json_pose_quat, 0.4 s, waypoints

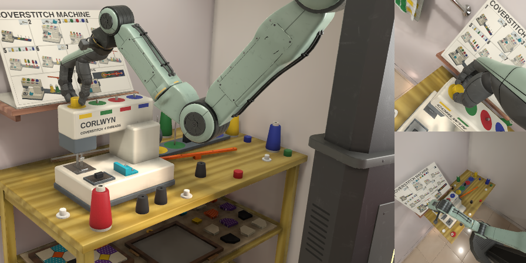R 631 347 287, 4 2 -100, 89 44 5, 22, tips 19 35 148, 31 76 150, 8 77 149, -13 52 68. Base. Camera -618 661 615, 83 -47 -31, -48 -88 6
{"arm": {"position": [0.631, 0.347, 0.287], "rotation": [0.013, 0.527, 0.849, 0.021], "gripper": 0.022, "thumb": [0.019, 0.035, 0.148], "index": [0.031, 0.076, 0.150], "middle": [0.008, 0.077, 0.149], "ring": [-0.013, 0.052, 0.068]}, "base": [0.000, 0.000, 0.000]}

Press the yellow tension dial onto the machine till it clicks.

{"arm": {"position": [0.632, 0.347, 0.267], "rotation": [0.008, 0.527, 0.850, 0.014], "gripper": 0.007, "thumb": [0.023, 0.064, 0.138], "index": [0.029, 0.062, 0.145], "middle": [0.007, 0.063, 0.144]}}
